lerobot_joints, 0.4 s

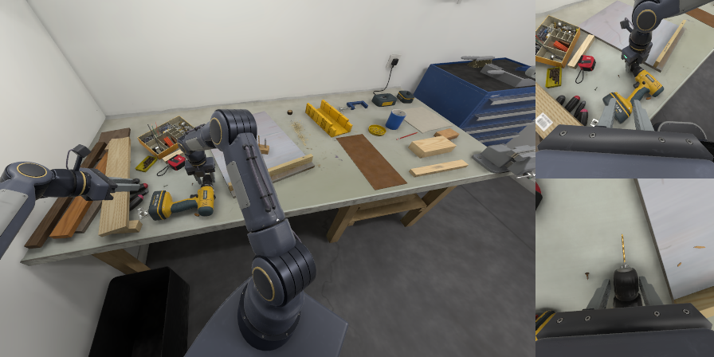R joints 19 48 -1 70 -26 55 42, 562 -407 33, 1 -6 -100, -74 -67 3, 51. L joints -17 64 21 47 3 61 -67, 600 -169 219, -1 -69 -73, -100 2 0, 30. Torso joints 497. Camera 16 -67 708, 36 -55 -75, -84 -55 0
{"right_j1.pos": 19.0, "right_j2.pos": 48.4, "right_j3.pos": -0.9, "right_j4.pos": 70.1, "right_j5.pos": -26.0, "right_j6.pos": 55.3, "right_j7.pos": 42.0, "right_grip.pos": 46, "left_j1.pos": -16.7, "left_j2.pos": 64.0, "left_j3.pos": 21.4, "left_j4.pos": 46.6, "left_j5.pos": 2.7, "left_j6.pos": 61.4, "left_j7.pos": -67.1, "left_grip.pos": 27, "t1.pos": 496.9}

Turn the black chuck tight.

{"right_j1.pos": 5.8, "right_j2.pos": 66.0, "right_j3.pos": -12.7, "right_j4.pos": 48.2, "right_j5.pos": -36.3, "right_j6.pos": 83.8, "right_j7.pos": 48.4, "right_grip.pos": 10, "left_j1.pos": -16.7, "left_j2.pos": 63.8, "left_j3.pos": 21.4, "left_j4.pos": 46.9, "left_j5.pos": 2.7, "left_j6.pos": 61.3, "left_j7.pos": -67.1, "left_grip.pos": 27, "t1.pos": 497.0}
